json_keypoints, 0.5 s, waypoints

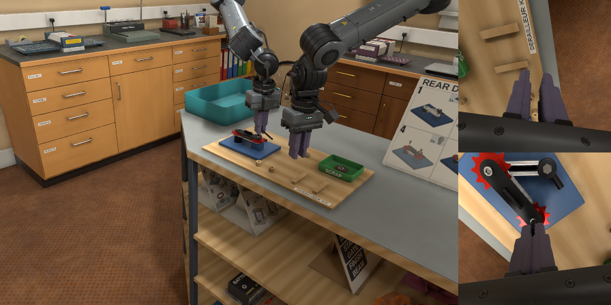R 385 50 960, 0 0 -100, -87 48 0, 4. L 480 239 981, 0 0 -100, 91 -42 0, 16. Base. Camera 1254 641 1409, -69 -56 -46, -65 76 4
{"right": {"points": [384.3, 49.6, 1079.7, 395.4, 43.7, 959.8, 374.1, 55.5, 959.7]}, "left": {"points": [480.4, 239.6, 1100.9, 496.4, 231.8, 980.9, 464.2, 246.9, 980.9]}, "base": [0.0, 0.0, 0.000]}

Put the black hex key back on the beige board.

{"right": {"points": [387.4, 49.1, 1079.7, 394.2, 41.1, 959.7, 381.0, 56.1, 959.6]}, "left": {"points": [480.7, 239.8, 1101.0, 496.7, 232.1, 981.0, 464.5, 247.2, 981.0]}}
